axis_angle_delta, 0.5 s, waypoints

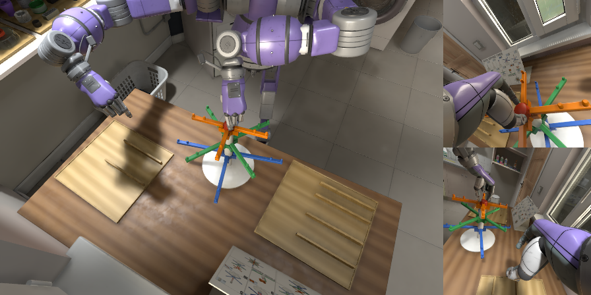R 479 -384 317, -11 24 -96, 68 73 11, 29, tips 15 16 125, 15 77 125, 6 43 74, -10 40 66. L 469 -63 294, 0 0 -100, -97 -25 0, 13, tips 16 -27 125, 15 -67 125, 7 -43 67, -10 -41 60. Base. Camera 930 -16 918, -51 -8 -86, -14 99 -1

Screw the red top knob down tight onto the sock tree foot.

right position: 0.0 0.0 0.0; rotation: -0.96 0.28 0.03 0.1; gripper: 2.9; thumb: 0.0 0.0 0.0; index: 0.0 0.1 0.0; middle: 0.0 0.1 0.0; ring: 0.0 0.0 0.0
left position: 0.0 0.0 -0.1; rotation: 0.00 0.00 -1.00 61.2; gripper: 0.0; thumb: -0.2 -0.6 -0.2; index: 0.2 0.7 -0.2; middle: 0.0 0.0 0.0; ring: 0.0 0.0 0.0
base: 0.0 0.0 0.0
